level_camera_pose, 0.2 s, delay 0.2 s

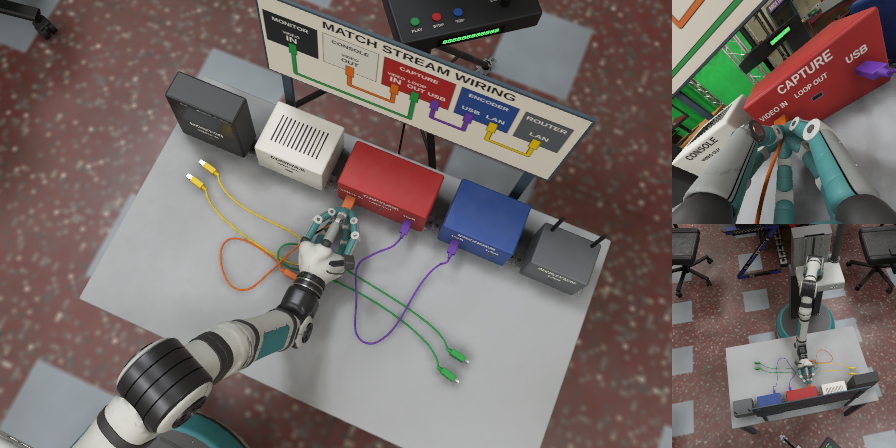R 13 1357 442, 41 13 90, -6 99 -11, 1, tips 0 -8 145, 11 -4 147, 5 6 145, -4 8 146, -9 -3 145. Base. Camera 1403, 0 95 30, 100 0 0
R503839360541513590494599489001t500500500i500500500m500500500r500500500l500500500 B500500500

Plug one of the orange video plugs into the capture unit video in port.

R503839360538520590494598481000t500498499i496501496m500500498r500499497l501500498
